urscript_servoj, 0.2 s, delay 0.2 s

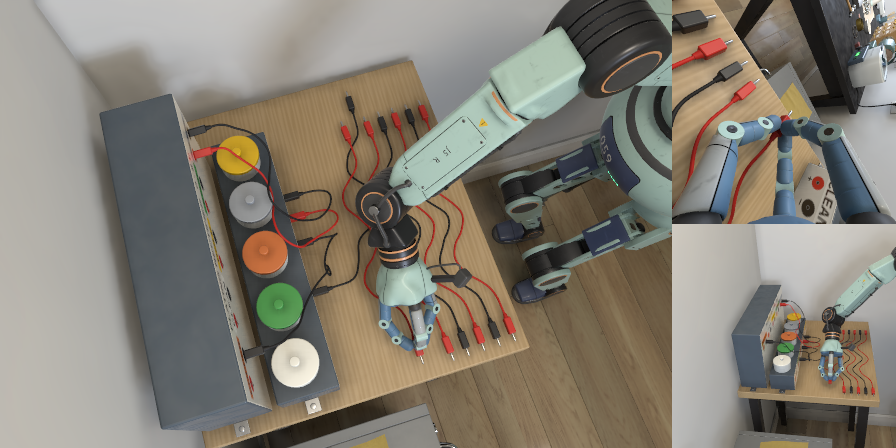R joints -8 43 86 -118 -57 112, 528 272 53, -4 76 -65, 85 37 38, 4, tips 0 -12 145, 3 2 141, -11 8 145. Torso joints 229. Camera 668 385 1026, -6 -33 -94, -97 22 -2
servoj([-0.1405, 0.7539, 1.4934, -2.0550, -1.0005, 1.9473])
rq_move(248)
set_thumb([0.000, -0.012, 0.145])
set_index([0.003, 0.002, 0.141])
set_middle([-0.011, 0.008, 0.145])
set_torso([0.229])

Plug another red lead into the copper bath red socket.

servoj([-0.1336, 0.7260, 1.4973, -2.0720, -1.0183, 1.9697])
rq_move(255)
set_thumb([0.000, -0.006, 0.143])
set_index([0.003, 0.003, 0.142])
set_middle([-0.004, -0.002, 0.140])
